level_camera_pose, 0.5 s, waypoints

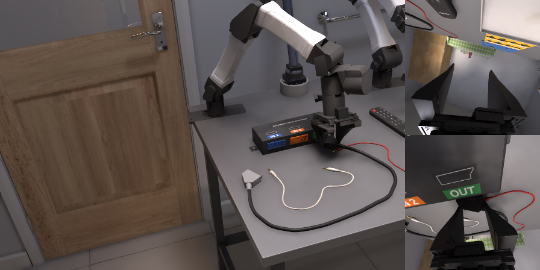R 286 678 1015, 5 96 -28, 97 1 23, 46. L 609 586 1105, 2 41 -91, 99 8 6, 75. Camera 707, -6 52 85, 99 11 0
R572669504505596472597501523046 L652647526502541409599508506075

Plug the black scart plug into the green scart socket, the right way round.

R572669505507596472597500524036
